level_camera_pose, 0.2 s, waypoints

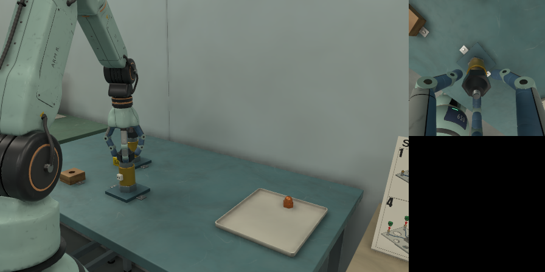R -237 367 979, 0 100 0, 95 0 -32, 60, tips 0 -38 147, 33 19 147, -33 19 146. Base. Camera 1349, 0 30 95, 100 -1 0
R441592495500600500595500468060t500500500i500500500m500500500 B500500500

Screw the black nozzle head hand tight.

R441592495500600500598500519061
